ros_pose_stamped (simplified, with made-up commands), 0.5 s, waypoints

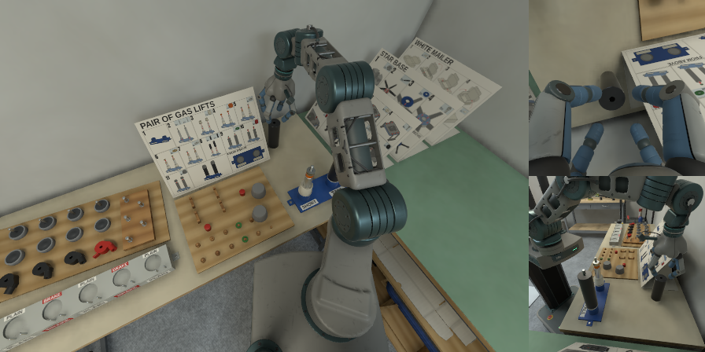R 694 138 182, -2 13 -99, 48 87 11, 66, tips 0 -42 158, 42 0 157, 0 43 157, -42 0 157. Base. Head 1 57. Camera 10 164 788, 55 1 -84, 2 -100 0
pose: {position: {x: 0.6936, y: 0.1375, z: 0.1817}, orientation: {x: -0.245, y: -0.967, z: -0.063, w: 0.025}}
gripper: {position: 0.0658}
thumb: {thumb_x: 0.0000, thumb_y: -0.0422, thumb_z: 0.1575}
index: {index_x: 0.0424, index_y: 0.0000, index_z: 0.1574}
middle: {middle_x: 0.0000, middle_y: 0.0427, middle_z: 0.1572}
ring: {ring_x: -0.0423, ring_y: 0.0000, ring_z: 0.1573}
base: {forward: 0.0000, left: 0.0000, turn_left: 0.000}
head: {pan: 0.018, tilt: 0.993}

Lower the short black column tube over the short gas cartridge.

pose: {position: {x: 0.6954, y: 0.1348, z: 0.1038}, orientation: {x: -0.245, y: -0.967, z: -0.064, w: 0.024}}
gripper: {position: 0.0657}
thumb: {thumb_x: 0.0000, thumb_y: -0.0414, thumb_z: 0.1574}
index: {index_x: 0.0426, index_y: 0.0000, index_z: 0.1573}
middle: {middle_x: 0.0000, middle_y: 0.0428, middle_z: 0.1572}
ring: {ring_x: -0.0416, ring_y: 0.0000, ring_z: 0.1573}
head: {pan: 0.016, tilt: 0.993}
